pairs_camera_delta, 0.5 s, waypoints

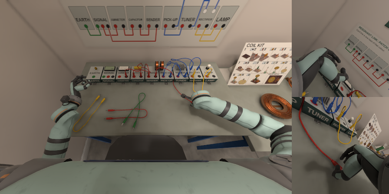R 310 36 629, 0 51 86, 71 -61 36, 11, tips 15 22 90, 15 56 91, 5 36 62. L -291 -96 491, 65 -66 38, 76 56 -32, 11, tips 15 -23 90, 14 -57 91, 5 -37 62. Base. Head 0 55. Camera 576, 0 -50 -87

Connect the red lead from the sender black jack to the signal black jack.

R: position x=+0 y=+10 z=+16 rotation rx=+0.4 ry=-0.3 rz=-0.4 grip=-2 thumb thumb_x=+0 thumb_y=+2 thumb_z=+1 index index_x=+0 index_y=-2 index_z=+1 middle middle_x=+0 middle_y=+0 middle_z=+1 | L: position x=+0 y=+0 z=+0 rotation rx=+0.0 ry=+0.1 rz=+0.0 grip=+1 thumb thumb_x=+0 thumb_y=+0 thumb_z=+0 index index_x=-1 index_y=-1 index_z=+0 middle middle_x=+0 middle_y=+0 middle_z=-1 | base forward=+0 left=+0 turn_left=+0.0 | head pan=+0.0 tilt=-0.1
